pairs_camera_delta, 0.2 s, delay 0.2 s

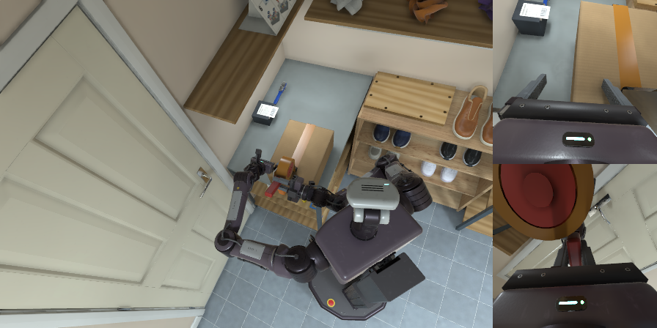R 130 81 1347, -88 -30 37, -6 83 55, 22. L 122 -24 1552, 47 -33 82, 88 28 -39, 110. Base. Camera 2394, -23 -41 -88

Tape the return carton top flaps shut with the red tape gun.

R: position x=-25 y=+59 z=-10 rotation rx=+2.4 ry=+1.1 rz=-1.1 grip=-22 | L: position x=+1 y=+6 z=+8 rotation rx=-0.4 ry=-1.3 rz=+0.7
